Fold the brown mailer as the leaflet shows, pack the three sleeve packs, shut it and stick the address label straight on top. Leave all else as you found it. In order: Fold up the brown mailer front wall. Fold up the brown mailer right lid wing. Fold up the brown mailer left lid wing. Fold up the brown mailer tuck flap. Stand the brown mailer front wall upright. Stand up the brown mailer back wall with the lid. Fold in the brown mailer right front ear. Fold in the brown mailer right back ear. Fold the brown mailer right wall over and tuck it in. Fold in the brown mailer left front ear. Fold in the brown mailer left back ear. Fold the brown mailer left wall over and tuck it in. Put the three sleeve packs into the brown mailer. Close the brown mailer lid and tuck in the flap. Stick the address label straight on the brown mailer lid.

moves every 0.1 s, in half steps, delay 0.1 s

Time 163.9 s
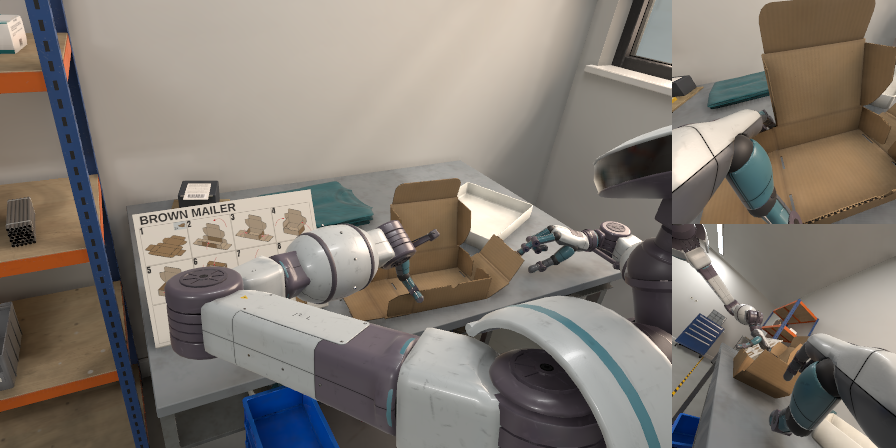C531 R647685527424564494436424495030t521524653i522593654m508554592e731667428 L551687499539591512536496407119t522539635i529344634m505351641e455625389

Rt501506499i501493499m500500501
R496500501t501518497i502482497m500500496
R473500492t500499500i500499500m500500501
R450498484t499495501i499505501m500500501
R439488480
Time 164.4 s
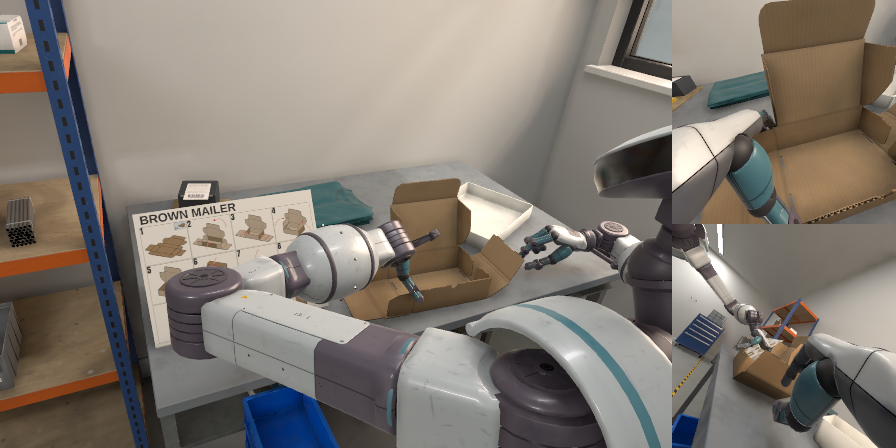C531 R644685525424565494436424495018t522531652i523584654m508554591e730668428 L552687499539591512536496407119t522539635i529344634m505351641e455625389

R443476481e499502498
R447468482e502496500
R450464484i500501500e501496502
R447468482500500502500e497502503
R443472481e495504503
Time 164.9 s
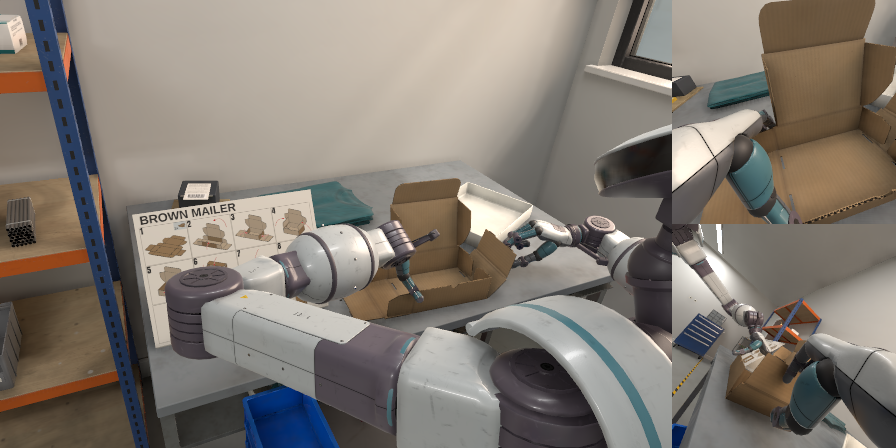C531 R628677520424565494435424495027t521525653i522590655m509554593e730669428 L551687499539591512536496407119t522538635i529344634m505351641e455624389

R439480480e491506504
R439486482500500500500
R437496481501498496500i499502500
R437506481502496490500
R442518483503492480500
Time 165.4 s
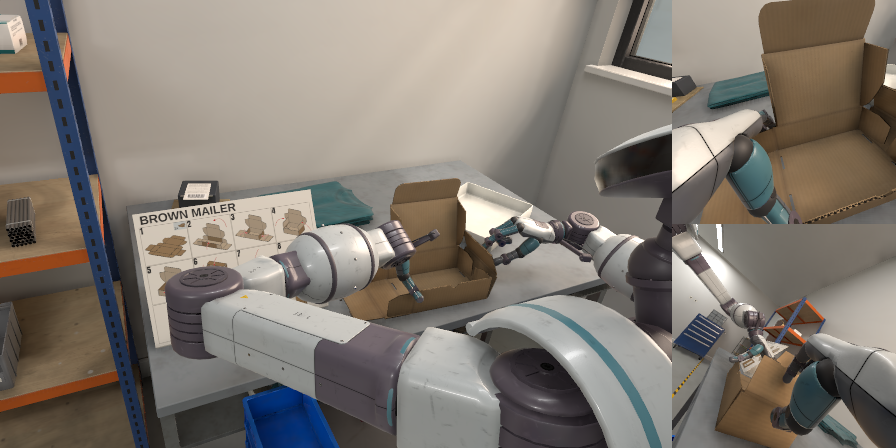C531 R614674516425566493434425494028t521524653i522591654m509554593e727670429 L551687499539591512536497407119t522538635i529344634m505351641e455624389

R452526487503490470500 Lm500502501
R468530495504488464500e493458548
R484528500507488463500
R495528505509486461500
R501526506509486461500i500499500
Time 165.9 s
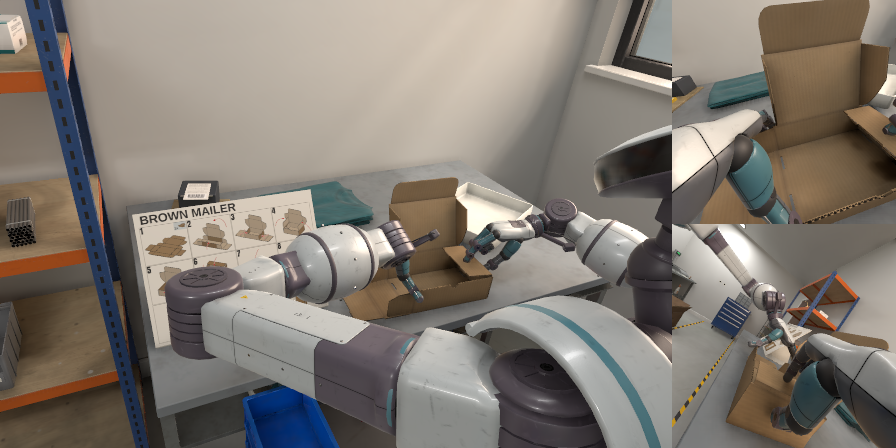C531 R606681513447584490417446484029t521524653i521593655m509554593e724663439 L551687499539591512536497407119t522538635i529344634m505351641e455624389

R504518507509486461500
R504510507509488461500i500497500
R499504506511490461500
R493502503511492461500i500496500
R490500500513494460500
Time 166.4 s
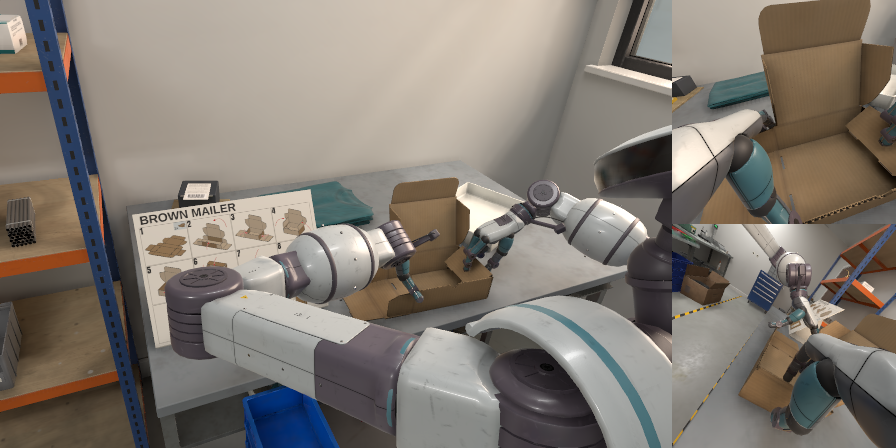C531 R607685515479598494407478471029t521524653i521593655m509554593e719655450 L551687499539591512536497407119t522538635i529344634m505351641e455624389

R488500499513496462500
R492502500508498475500i500496500
hold
hold
R501510502t500502500i500498500
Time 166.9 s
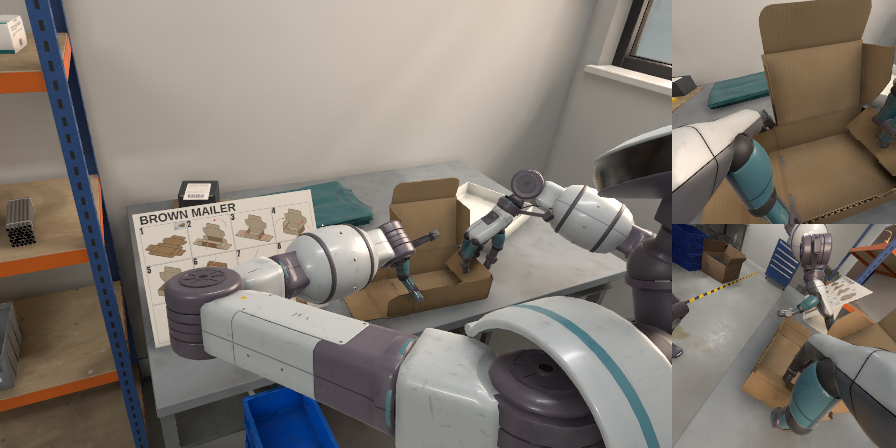C531 R606684515500600500405500468028t521524653i522592655m509554593e714650456 L551687499539591512536497407119t522538635i529344634m505351641e455625389

R501514502t500505500i500499500
R502516500t500508500e502498499
R502518500t500511500e502498499
R502520500t500511500i500499500
R502522500t500510500i500499500
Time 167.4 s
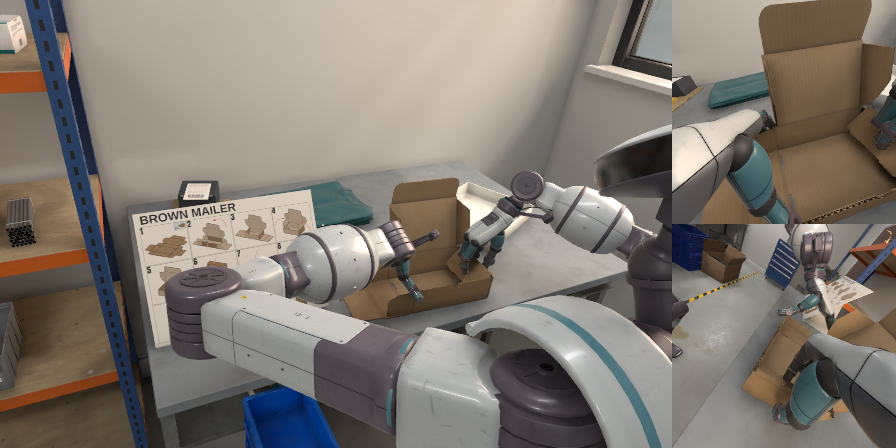C531 R606685515499600500405499468019t521535653i521594655m509554593e714650456 L551687499539591512536497407119t522538635i529344634m505351641e455624389

Rt501500499i501495499
Rt501499499i501491499m500500498
Rm500500497
R503512503m500500497
Rm500500498
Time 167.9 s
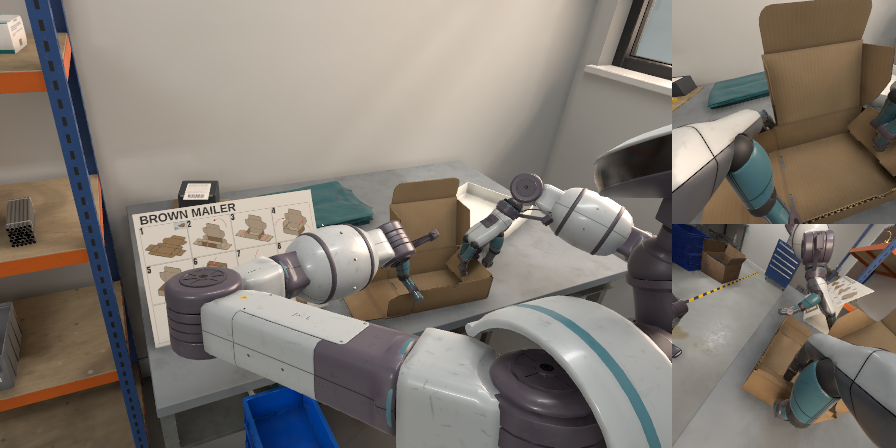C531 R606686514499600500405499468016t522538652i521594654m509554590e714650456 L551687499539591512536497407119t522538635i529344634m505351642e455624389

hold
Rm500500499
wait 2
L501502502500500500500
hold
Lt499498502i500501500
hold
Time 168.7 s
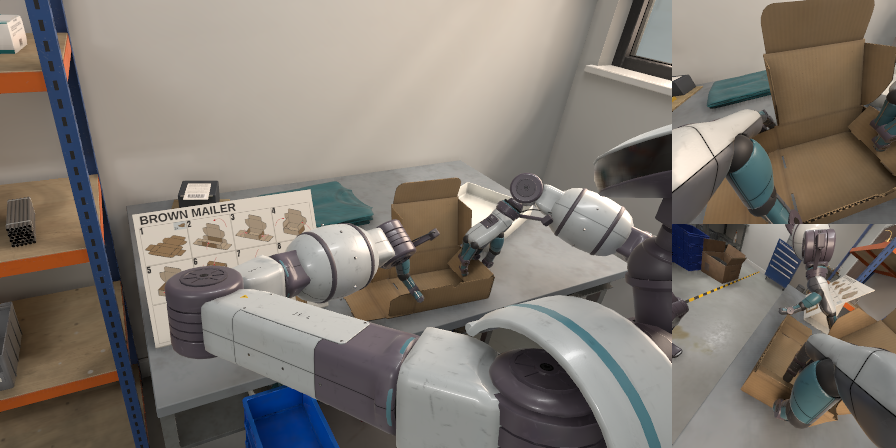C531 R606687515499600500405499468015t522537652i522592654m509554589e714650456 L552687499540591511536496407119t522537636i529344634m505351642e455624389

hold
L500500502500500500500
Lm500502501
hold
Li500501501
hold
Lm500501500
Lt500500499i500499499m500500499
Li500498498m500499499
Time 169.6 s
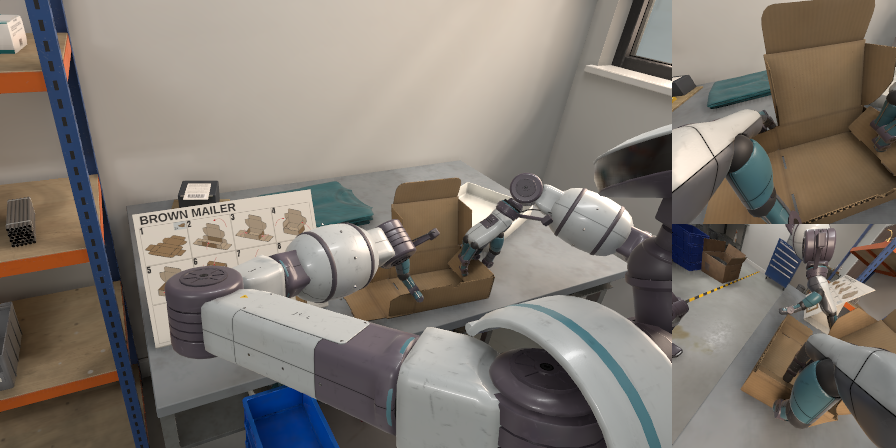C531 R606687515499600500405500468015t522537652i522592654m509554589e714650456 L552686499540591511536496407119t522537637i529346635m505352642e455624389

Lt500501499m500498499
Lt500501498i500498498m500498498
L502502500t500503497m500497497
Lt499507494m500493493
Lt499507494i500498499m500491492
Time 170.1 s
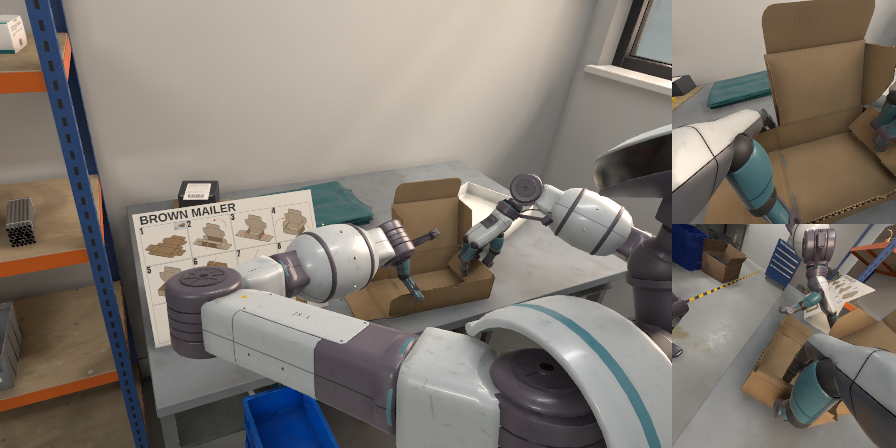C531 R606687515500600500405500468015t522537652i522591654m509554589e714650456 L552687499540591511536496407119t522541633i529343632m505347638e455624389

Lt499506495
Ri500497500 Lt500502499i500498499
hold
Lt500499500
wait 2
L498498501502500500500
L496494501503500503500
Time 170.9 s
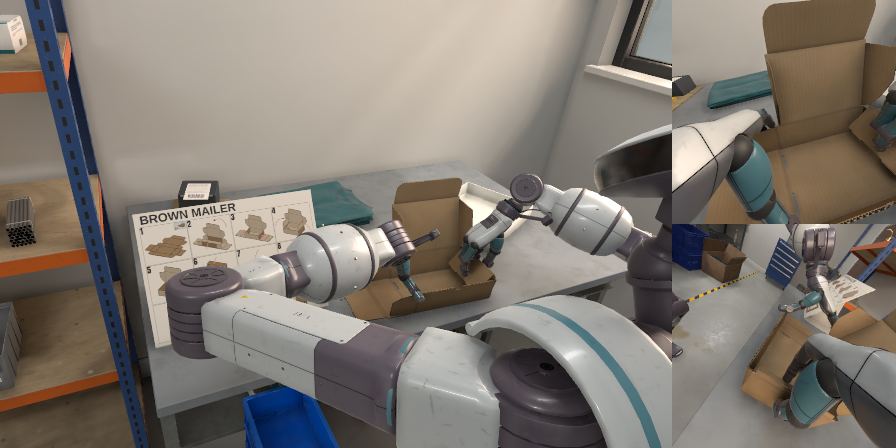C531 R606687515500600500405500468015t522537652i522591654m509554589e714650456 L552687499540591512536496407119t521544630i529341631m505340632e455624389

L494486501
L494476499
L497464493
L504452482e491472494
L515440473e491464496
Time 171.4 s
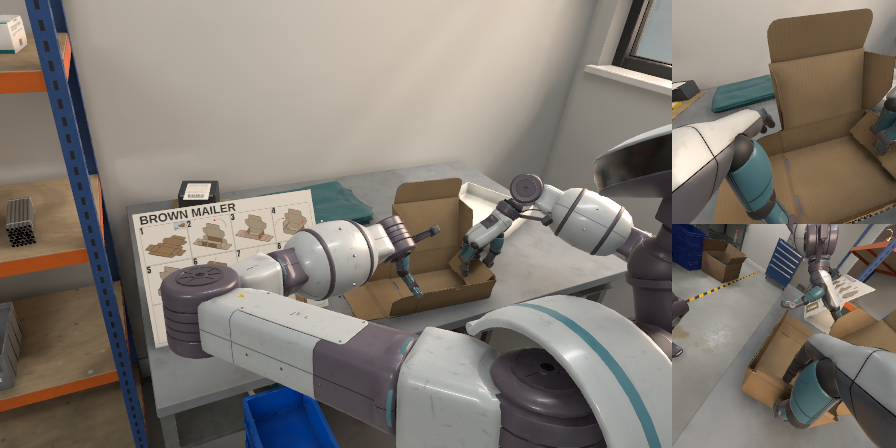C531 R606687515500600500405500468015t522537652i522590654m509554589e714650456 L550682498538591513536498407119t521543631i529341631m505340632e454622388

L520434466t501501499
L516454475
L507480489
hold
hold
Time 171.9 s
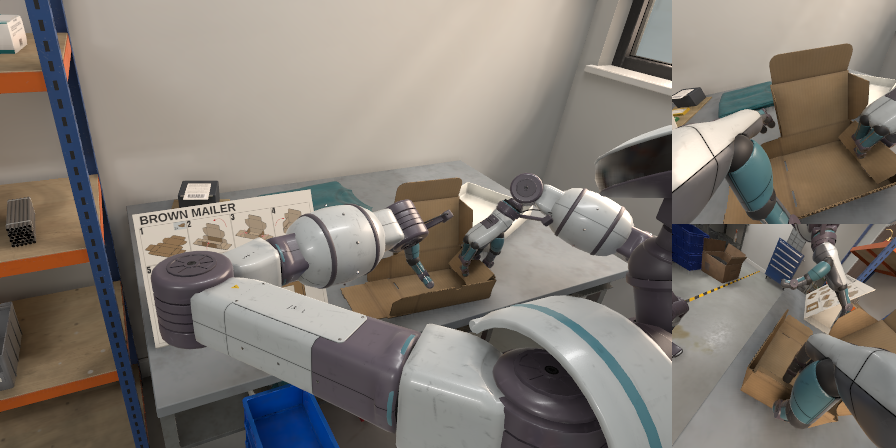C531 R606687515500600500405500468015t522537652i522590654m509554589e714650456 L554669492538591513536498407119t521544630i529341631m505340631e452616387

hold
hold
hold
L502500499
hold
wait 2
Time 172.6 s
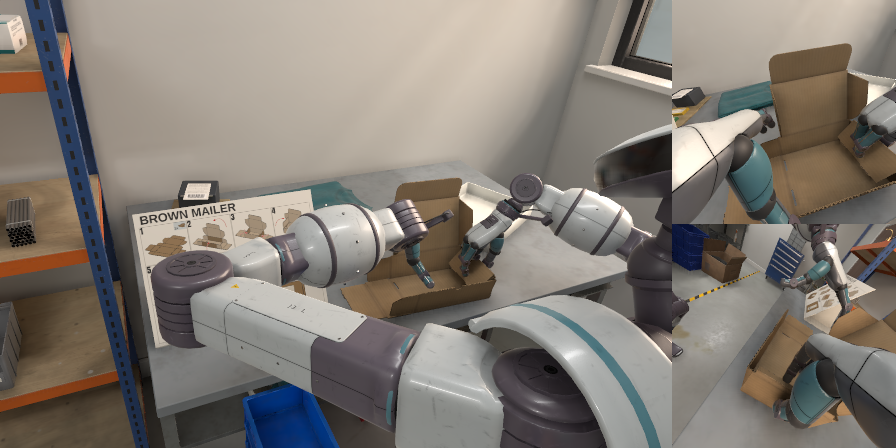C531 R606687515500600500405500468015t522537652i522590654m509554589e714650456 L554669492538591513536498407119t521544630i529341631m505340631e452616387

Lt500501500
Lt501496505i498505507m500516507
Lt501487513i495513514m500560506
Lt499477518i493521518m502593481
Lt497474516i494522514m503584459
Lt501482509i497519509m504546460
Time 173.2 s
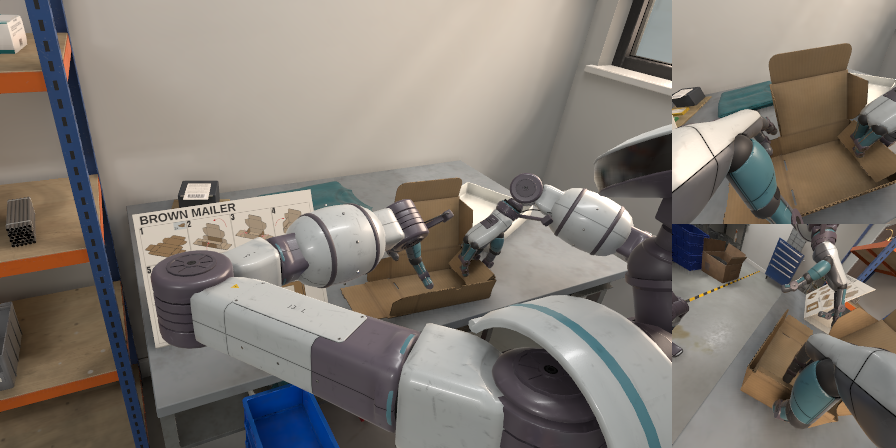C531 R606687515500600500405500468015t522537652i522590654m509554589e714650456 L554669491538591513536498407119t521528645i524355646m504417629e452616387

Lt501490504i499511505
Lm500503492
Lm500502495
hold
hold
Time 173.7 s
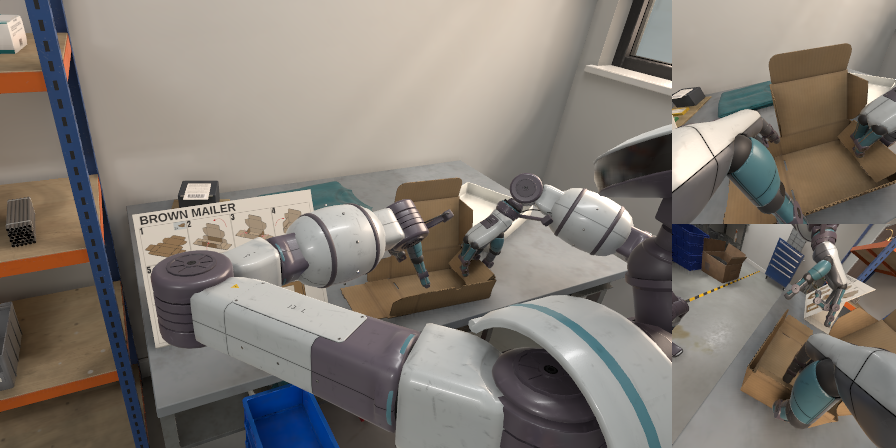C531 R606687515500600500405500468015t522537652i522590654m509554589e714650456 L554669491538591513536498407086t521513652i522370653m508445595e452616387

L519500496499508504500
L548498488497520514500
L572496484495530519500e533472555
Rt500502500 L578494483495534521500e537464560
L575494485493534521500e541464561
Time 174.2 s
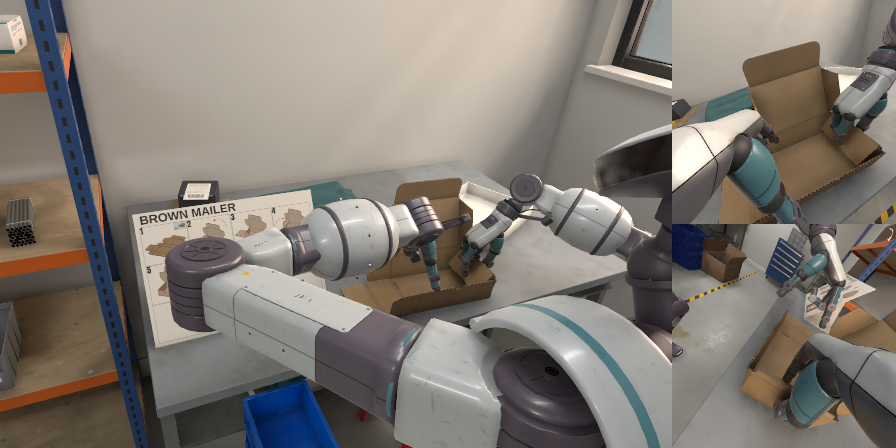C531 R606687515500600500405500468015t522536653i522590654m509554589e714650456 L564669489531595506522499402085t521513652i522370653m508446593e456614393

L574496482493532521500e545468562
L576494483494532519500e548470560
Rt500501499 L578494481495534519500e550468559
L576496481495534521500e556464560
L576496483495532521500e564466562
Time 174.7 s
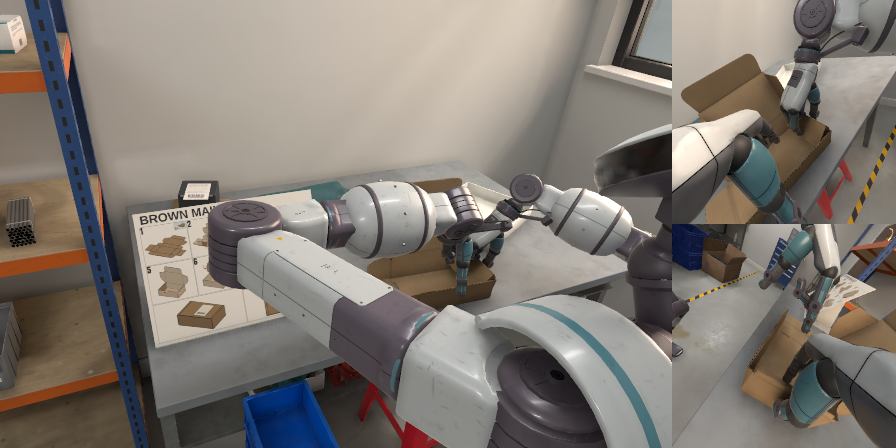C531 R606687515500600500405500468015t522537652i522590654m509554589e714650456 L584668483511599494490495401085t521513652i522370653m508446593e470603411

L577500487494530519500e568472561
L577506495494526515500e569478557
L570516510498518510500
L557522528499508504500
L542528530
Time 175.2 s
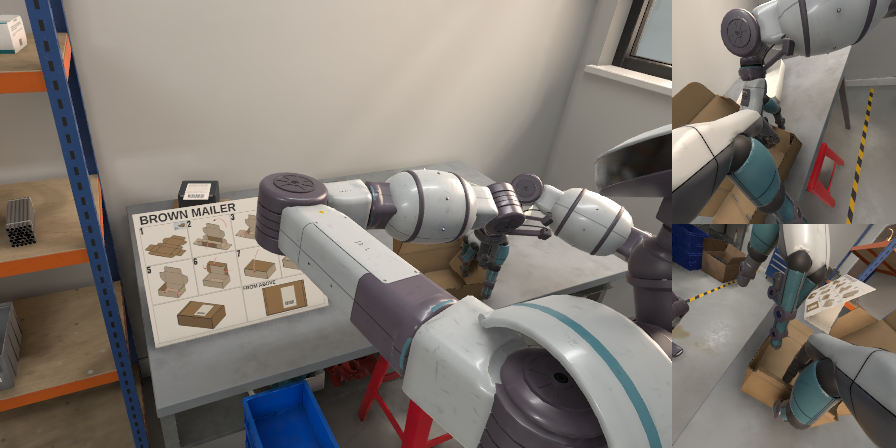C531 R606687515500600500405500468015t522537652i522590654m509554589e714650456 L601670482497599490472490404085t521513652i522370653m508446593e484599423

L530530523500500500500
L517528514
L509524506
L502516500e500506500
hold
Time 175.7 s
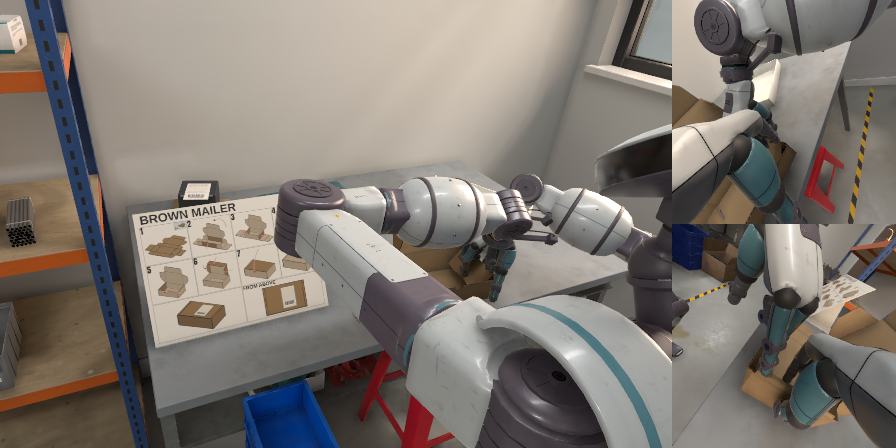C531 R606687515500600500405500468015t522537652i522590654m509554589e714650456 L607675486497600491472491404085t521513652i521371653m508446593e492604428

hold
hold
L496518501
L494524499i502499500
L492524498
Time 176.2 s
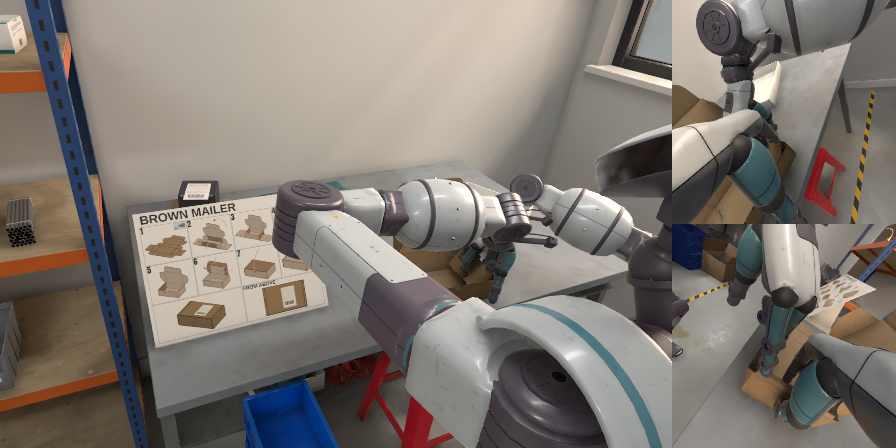C531 R606687515500600500405500468015t522537652i522590654m509554589e714650456 L606676486498600493472492404085t521513652i521370653m508446593e491604428

hold
hold
Li501502501
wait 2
L496528501i500503501
L496534499
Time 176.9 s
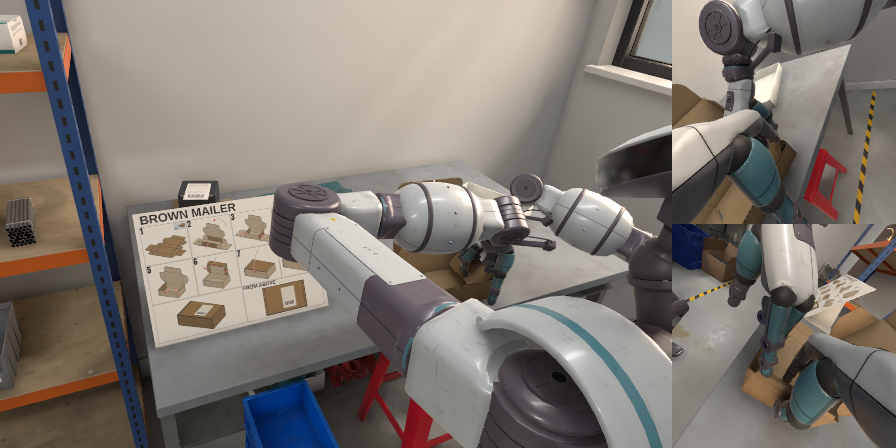C531 R606687515500600500405500468015t522537652i522590654m509554589e714650456 L606676486499600494472494404086t521513652i522369652m508446593e490605427

Rt501502500i501496500
Ri500496500
Rt501503500 Li501506502
Li501507502
L493530503i501507503
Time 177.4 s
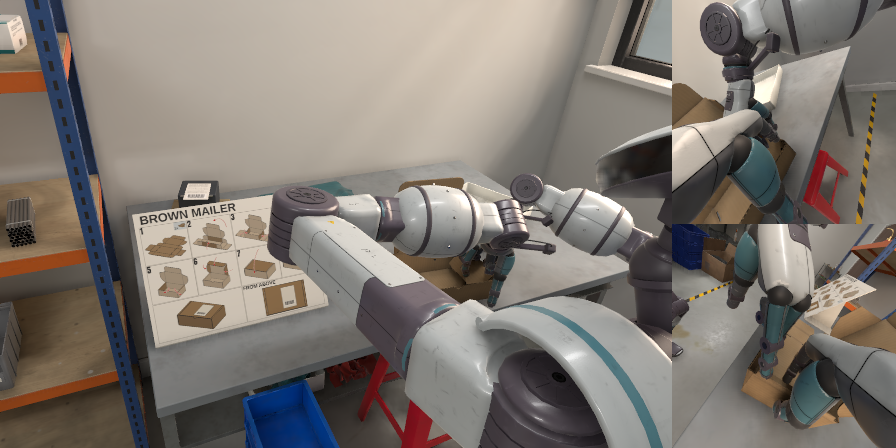C531 R606687514500600501405500468015t522536652i522589655m509554589e714650456 L606677485499600496471496404087t521513652i521367651m508446593e489606426

Li501508503
Li501509503
L493536503
L493542503i501510503
Rt501504499i501495499
